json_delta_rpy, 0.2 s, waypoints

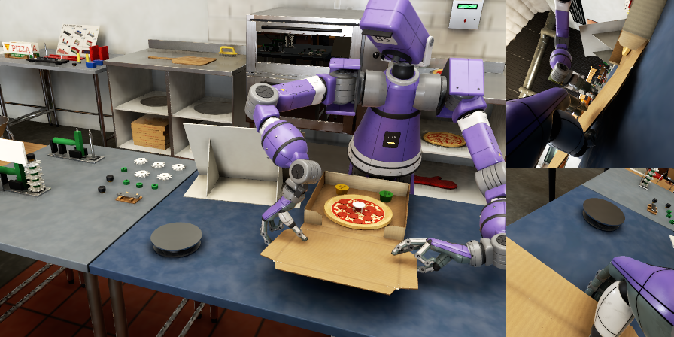R 510 -328 853, 21 23 -95, -11 -96 -26, 84, tips 7 -27 116, 21 72 126, 4 73 125, -10 40 66. L 569 39 853, 33 -66 -67, 43 74 -51, 46, tips 19 -53 117, 22 -113 121, 4 -115 124, -10 -40 66. Base. Camera 1591 -199 1570, -90 -17 -41, -20 98 1

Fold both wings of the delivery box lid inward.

{"right": {"position": {"x": -0.1, "y": -0.2, "z": 0.2}, "grip": 0.79, "thumb": {"thumb_x": -0.5, "thumb_y": -2.4, "thumb_z": -1.5}, "index": {"index_x": 0.6, "index_y": -10.0, "index_z": -2.4}, "middle": {"middle_x": -0.6, "middle_y": -9.5, "middle_z": -3.4}, "ring": {"ring_x": 0.0, "ring_y": 0.4, "ring_z": -0.3}}, "left": {"position": {"x": -0.3, "y": 0.0, "z": 0.5}, "grip": 0.46, "thumb": {"thumb_x": 0.4, "thumb_y": -1.8, "thumb_z": -0.8}, "index": {"index_x": 0.1, "index_y": -0.1, "index_z": 0.1}, "middle": {"middle_x": 0.1, "middle_y": 0.0, "middle_z": 0.2}, "ring": {"ring_x": 0.7, "ring_y": 0.0, "ring_z": -0.4}}, "base": {"forward": -0.1, "left": -0.1, "turn_left": 0.0}}
